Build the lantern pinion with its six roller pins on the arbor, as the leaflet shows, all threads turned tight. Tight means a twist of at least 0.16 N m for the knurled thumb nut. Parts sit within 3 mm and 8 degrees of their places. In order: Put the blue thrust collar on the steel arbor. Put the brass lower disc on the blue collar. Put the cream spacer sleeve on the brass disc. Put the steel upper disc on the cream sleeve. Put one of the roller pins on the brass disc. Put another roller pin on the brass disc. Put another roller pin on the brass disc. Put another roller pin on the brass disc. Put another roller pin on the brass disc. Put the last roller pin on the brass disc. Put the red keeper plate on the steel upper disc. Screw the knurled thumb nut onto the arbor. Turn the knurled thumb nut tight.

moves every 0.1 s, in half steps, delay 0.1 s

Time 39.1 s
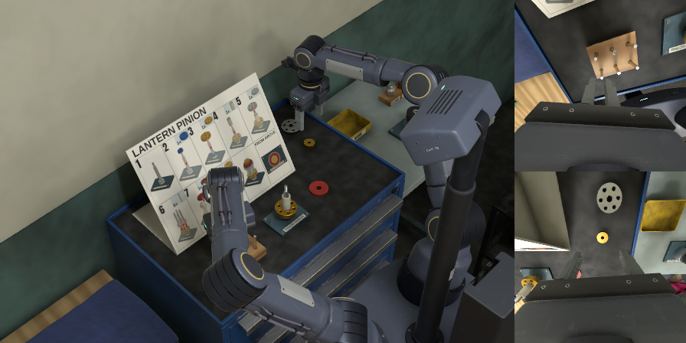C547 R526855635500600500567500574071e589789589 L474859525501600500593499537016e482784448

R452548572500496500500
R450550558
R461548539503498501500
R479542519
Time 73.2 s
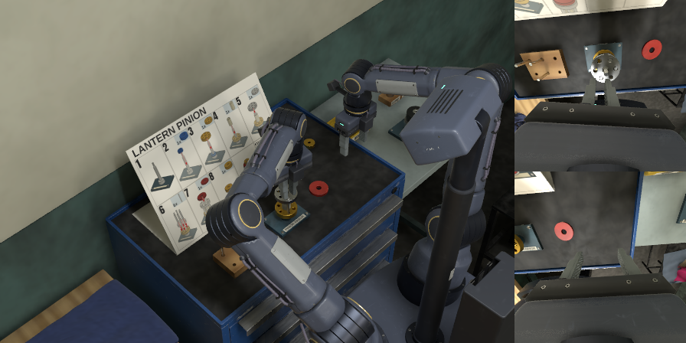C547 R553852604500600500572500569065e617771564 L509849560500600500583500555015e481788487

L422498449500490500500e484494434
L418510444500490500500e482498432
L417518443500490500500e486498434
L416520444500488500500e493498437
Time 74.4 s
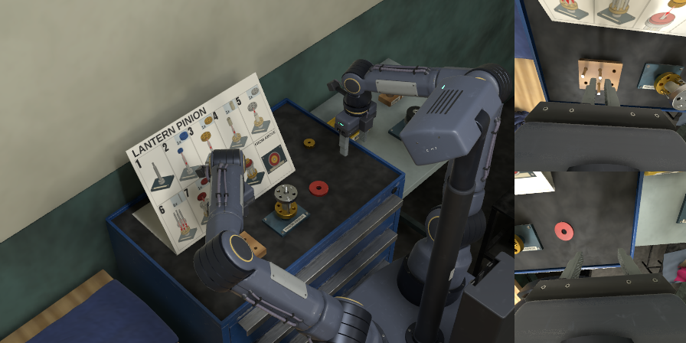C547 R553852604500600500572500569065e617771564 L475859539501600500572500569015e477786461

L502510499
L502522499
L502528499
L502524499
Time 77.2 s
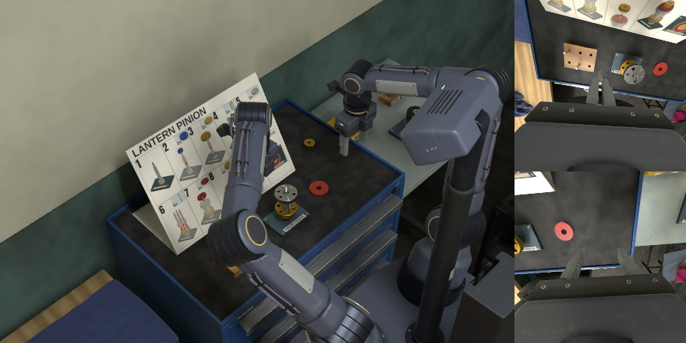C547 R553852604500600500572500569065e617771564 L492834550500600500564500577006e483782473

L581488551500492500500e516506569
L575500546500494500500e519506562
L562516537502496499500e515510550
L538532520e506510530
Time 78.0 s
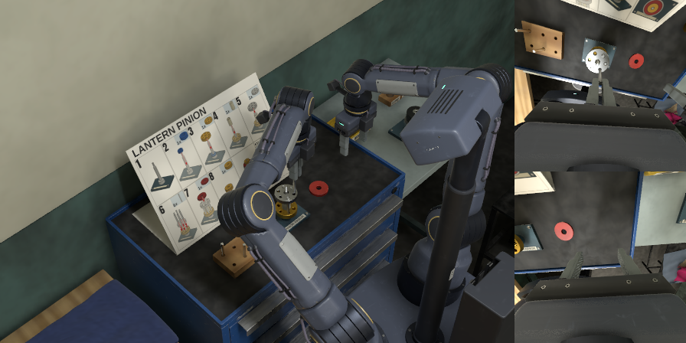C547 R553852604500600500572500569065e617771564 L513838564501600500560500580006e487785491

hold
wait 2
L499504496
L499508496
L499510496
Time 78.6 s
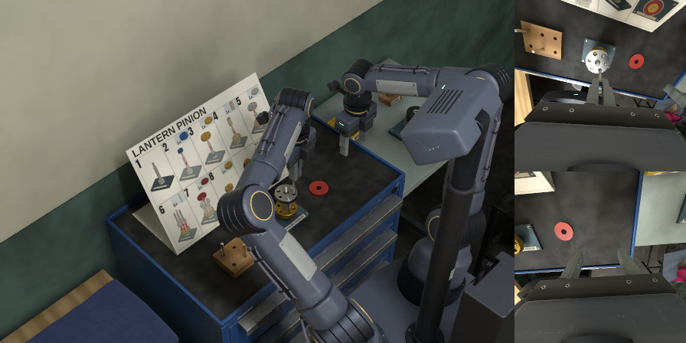C547 R553852604500600500572500569065e617771564 L513839564501600500560500580006e486785491

L501510497
hold
L501502497
hold
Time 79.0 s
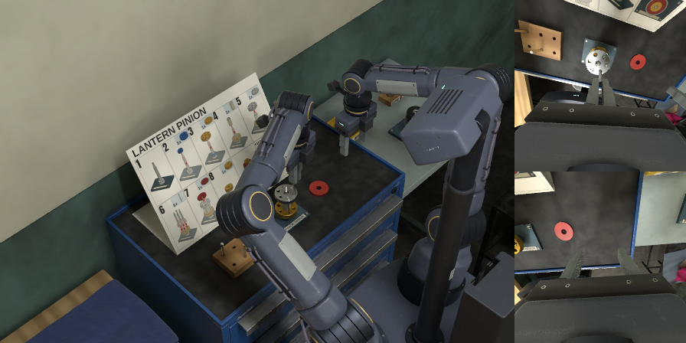C547 R553852604500600500572500569065e617771564 L513841564501600500560500580006e486785491

hold
hold
L501518497
L501538497
L501552497
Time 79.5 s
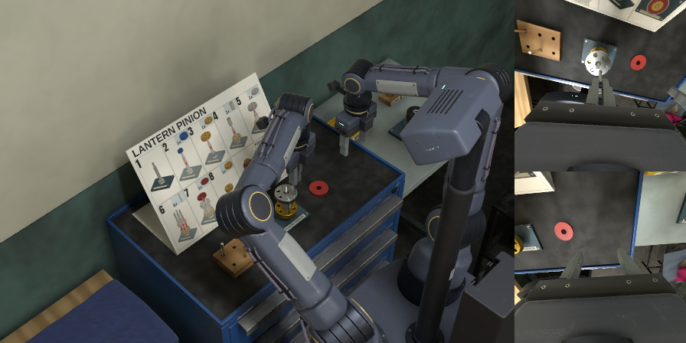C547 R553852604500600500572500569065e617771564 L513843564500600500560500580006e486785490

L502550499
L501540497e488514508
L501526497
L501512497
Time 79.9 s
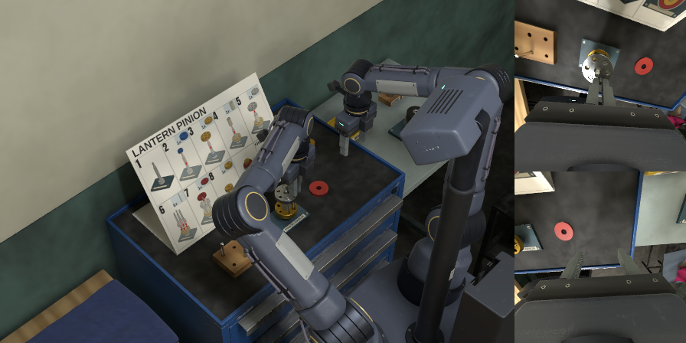C547 R553852604500600500572500569065e617771564 L513853564501600500560500580006e484787492

hold
hold
hold
L501498497500500500510
L501498497500500500509
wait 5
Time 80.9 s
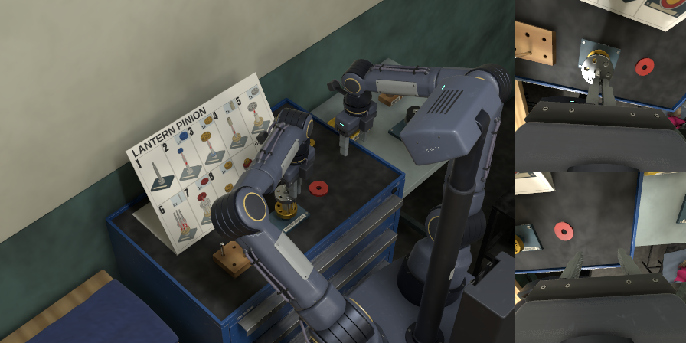C547 R553852604500600500572500569065e617771564 L513854564501600500560500580006e483788492

hold
hold
hold
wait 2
L502480499
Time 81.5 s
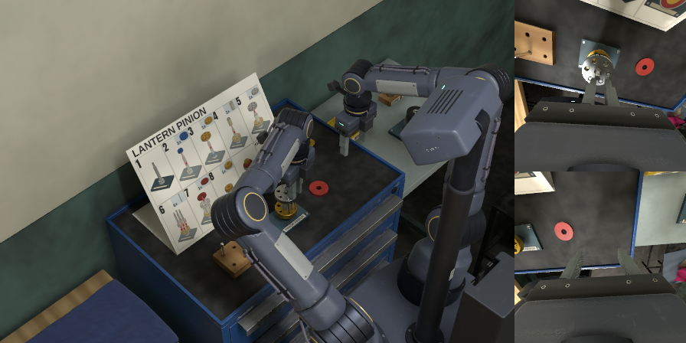C547 R553852604500600500572500569065e617771564 L513854564501600500560500580015e483788492

L498460497
L487450485
L471454469
L453478450
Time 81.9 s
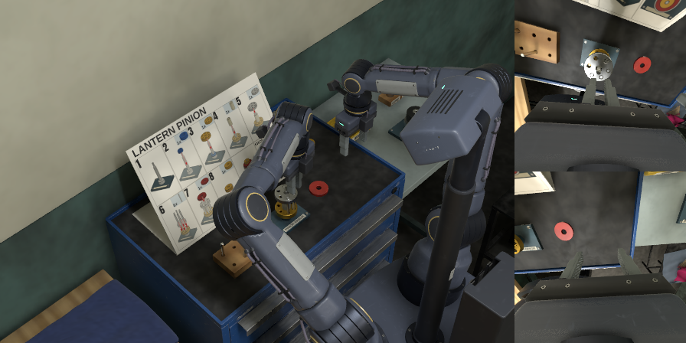C547 R553852604500600500572500569065e617771564 L512847563501600500560500580015e484786490

L440504437e483490429
L433522430e481494423
L433524430e488494423
L434522431e498492426
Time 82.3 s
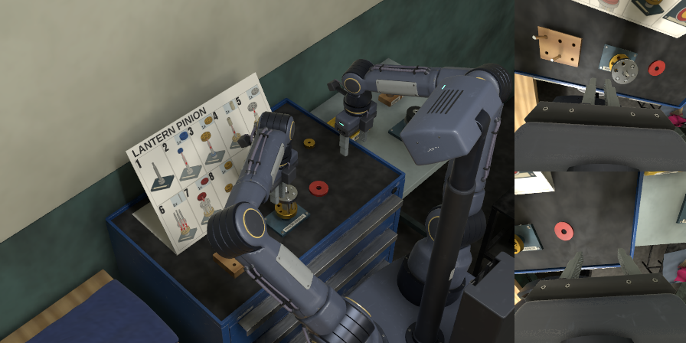C547 R553852604500600500572500569065e617771564 L500847552501600500560500580015e482783475

L434524432e505490429
L436528432e509492436
L445530441e508496448
L462534458e502500467
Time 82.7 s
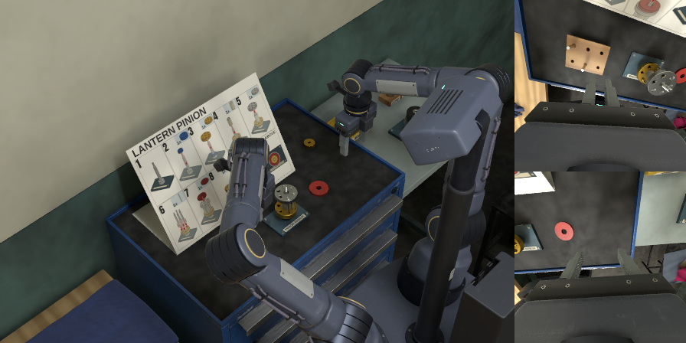C547 R553852604500600500572500569065e617771564 L487852538501600500560499580015e483781461

L480534478e495504489
L494522492
hold
hold
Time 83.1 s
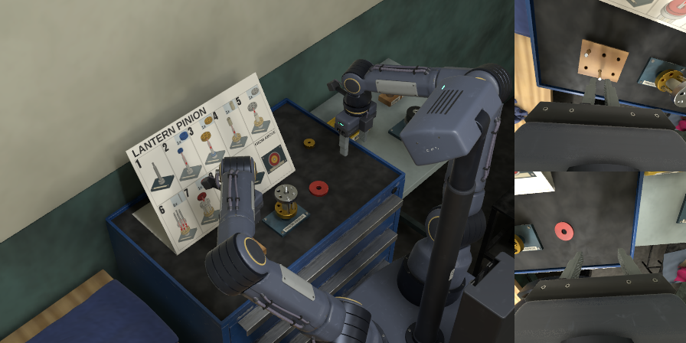C547 R553852604500600500572500569065e617771564 L481859532501600500560500580015e482782456

L502498499
L502500499
L500512500
L500522500
L500528500
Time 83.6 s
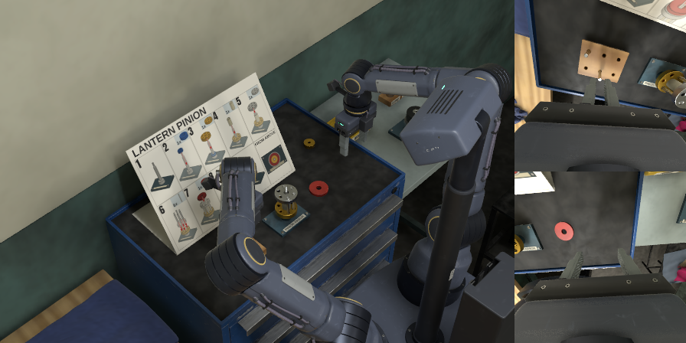C547 R553852604500600500572500569065e617771564 L481859532501600500560500580015e482782456

L501524497
L501514497
hold
hold
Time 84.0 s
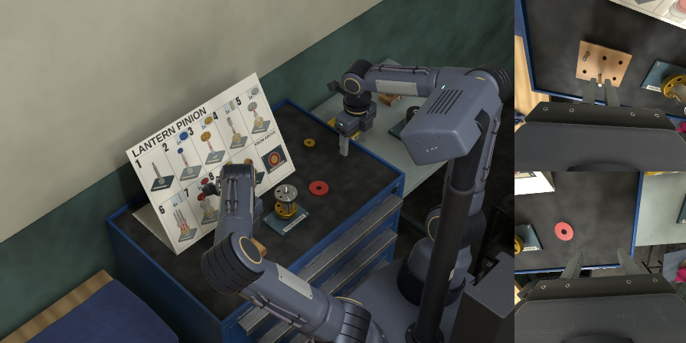C547 R553852604500600500572500569065e617771564 L481864532501600500560500580015e481783457

L502498499500498500485
hold
hold
hold
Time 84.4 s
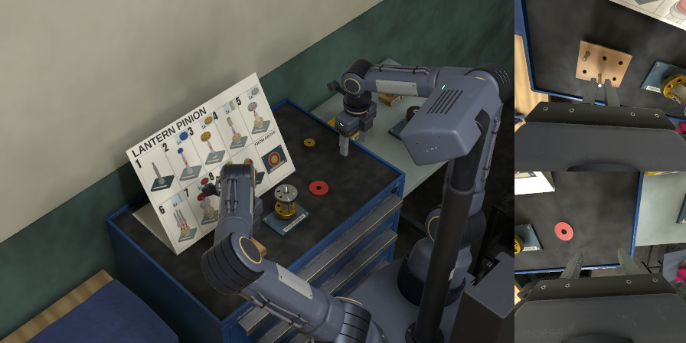C547 R553852604500600500572500569065e617771564 L481864533501600500559500581015e481783457

hold
hold
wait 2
L502482499
L502462499
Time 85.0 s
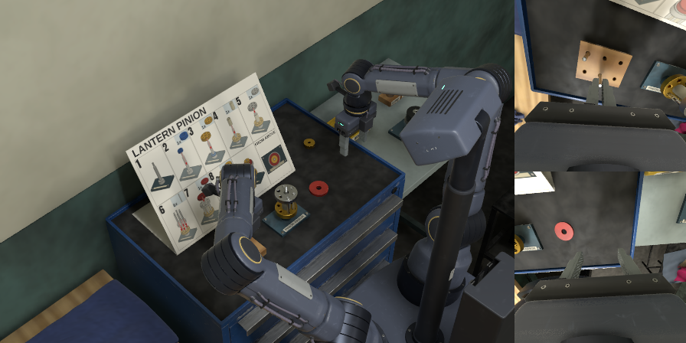C547 R553852604500600500572500569065e617771564 L481864532501600500559500581006e481783457

L502444499
L502434499e516488491
L506422505e513490498
L512416518e508494512
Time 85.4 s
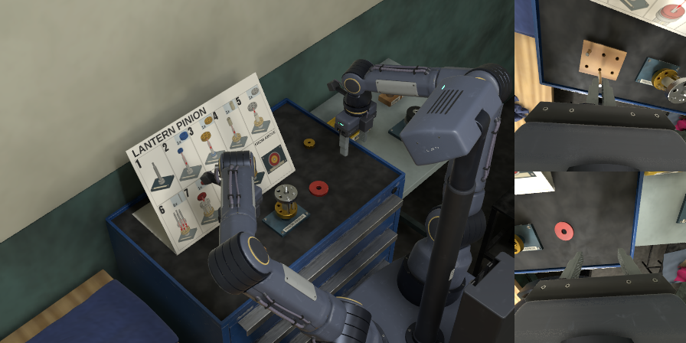C547 R553852604500600500572500569065e617771564 L481852533501600500559500581006e484781456

L528434541e494502538
L541452564e482512563
L550468577e481518581
L553476580e487518587
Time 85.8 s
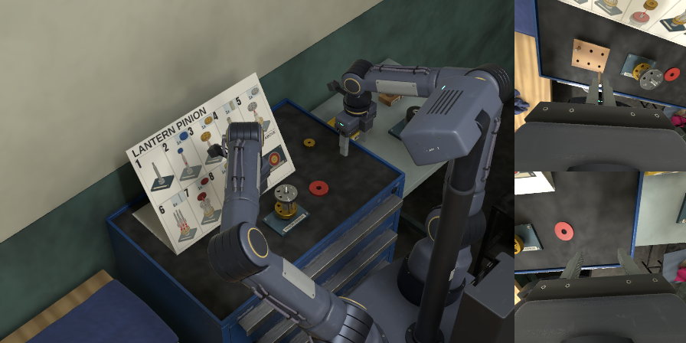C547 R553852604500600500572500569065e617771564 L487840543501600500559500581006e484781462

L551478579501500502500e495516588
L551478579e503516590
L549482575e511518587
L545490569e515518579
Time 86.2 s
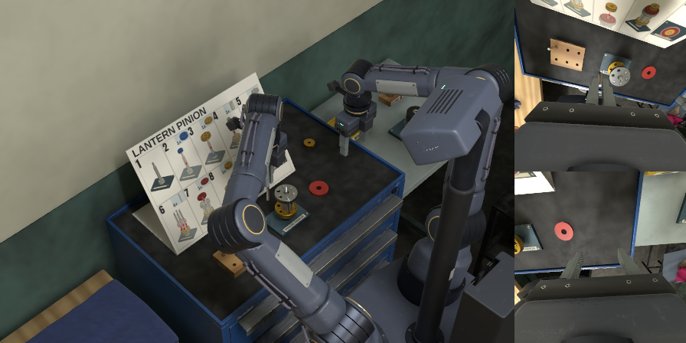C547 R553852604500600500572500569065e617771564 L497835559500600499559500581006e482784481

L532508546
L515524519
L505522504
hold
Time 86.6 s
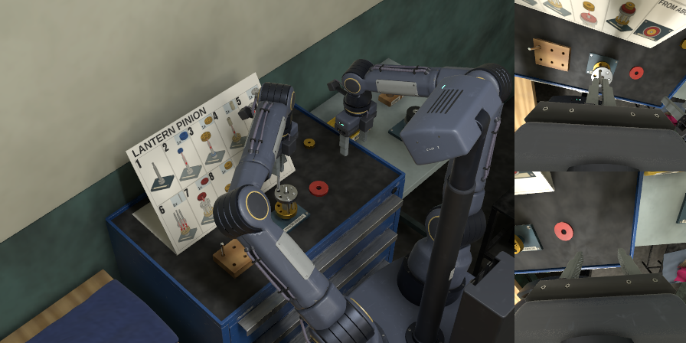C547 R553852604500600500572500569065e617771564 L503838568500600500559500581006e484787492

hold
hold
L501504497
L501508497
L498512497
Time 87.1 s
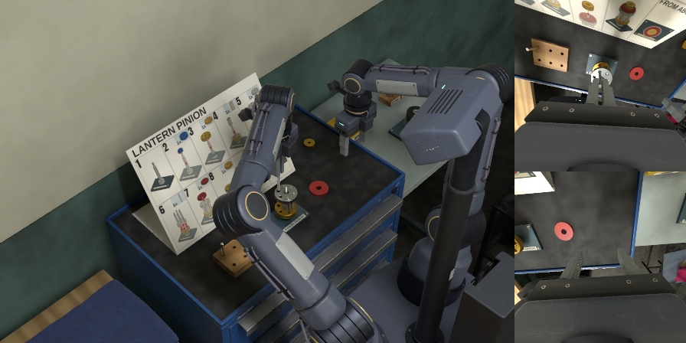C547 R553852604500600500572500569065e617771564 L503839568500600500559500581006e484787492

L499510498
L501506497
hold
hold
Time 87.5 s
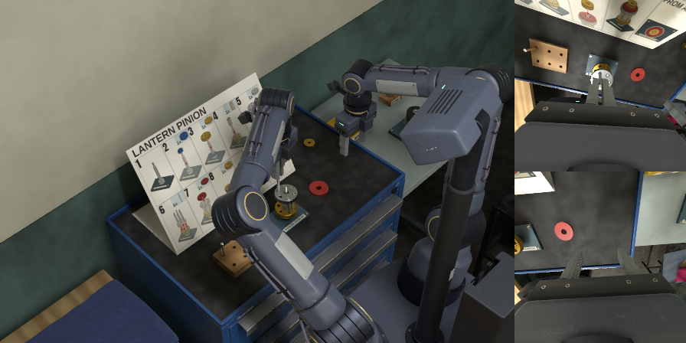C547 R553852604500600500572500569065e617771564 L503841568500600500559500581006e483788492

hold
L501518497
L501538497
L501550497
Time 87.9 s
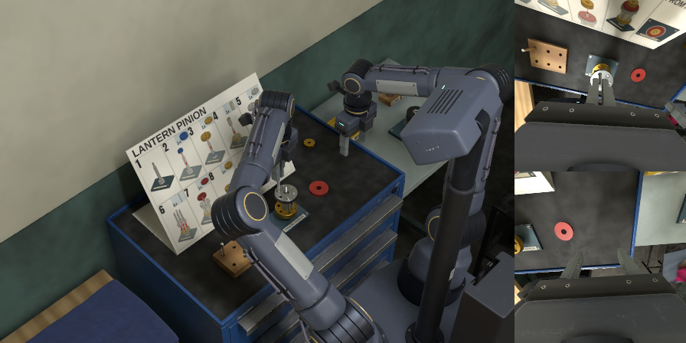C547 R553852604500600500572500569065e617771564 L503843568500600500559500581006e483788492

L501550497e485516506
L501540497
L501526497
L501510497
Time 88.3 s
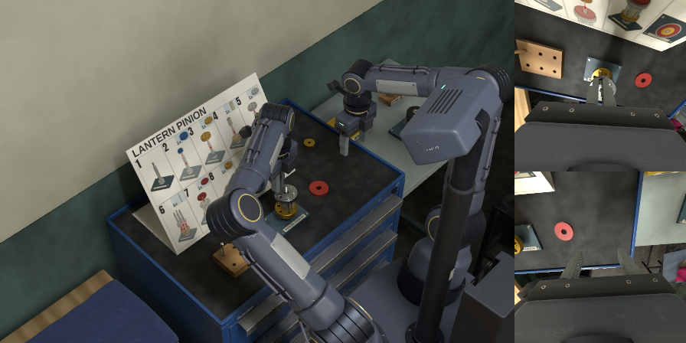C547 R553852604500600500572500569065e617771564 L502853568500600500559500581006e481790492

L502502499
hold
hold
L501498497500500500510
L501498497500500500509
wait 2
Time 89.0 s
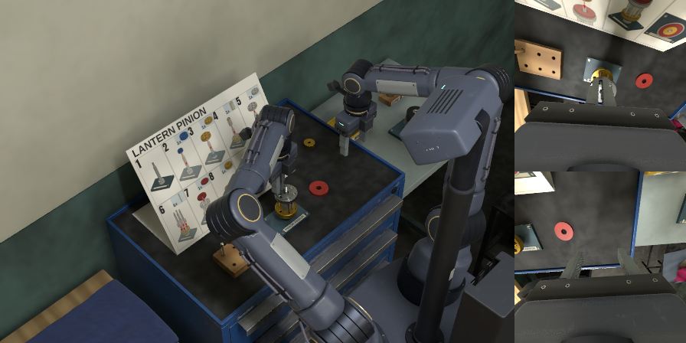C547 R553852604500600500572500569065e617771564 L502854568500600500559500581006e480791493

hold
hold
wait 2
L501480497
L495464493
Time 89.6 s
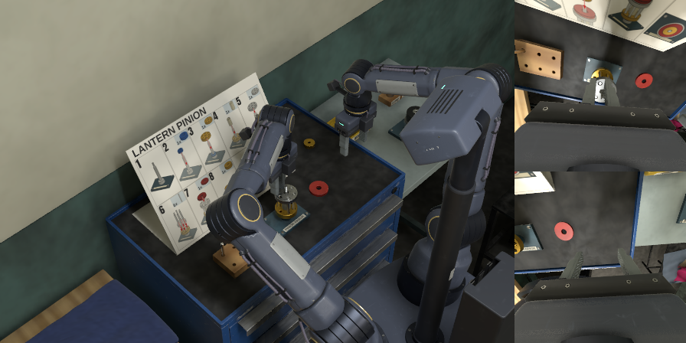C547 R553852604500600500572500569065e617771564 L502853568500600500559500581015e480791493

L479462476500494500500
L456478453500486500500
L437494436500482500500e486486430
L433508430500480500500e484490426
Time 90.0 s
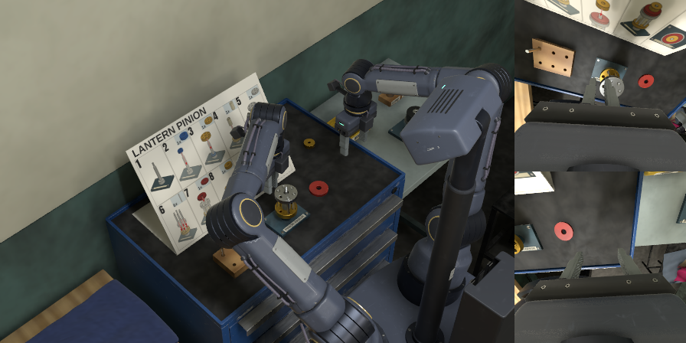C547 R553852604500600500572500569065e617771564 L496847562500600500554500584015e481788487

L433514430500480500500
L433514430500480500500
L431514431500480500500
L431516431500480500500
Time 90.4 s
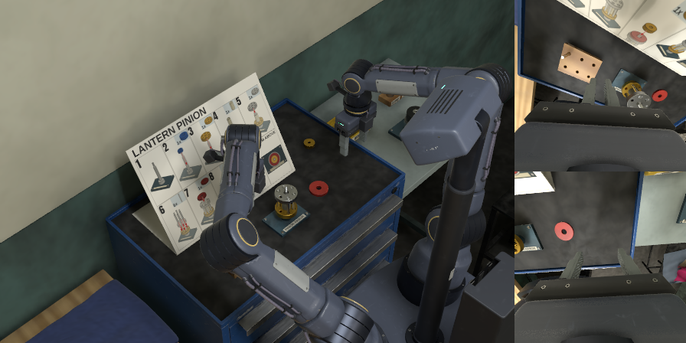C547 R553852604500600500572500569065e617771564 L482850548500600500541500591015e479785471

L436520435498480501500e504496446
L445522441500480500500
L463528460500484500500
L479532476500488500500
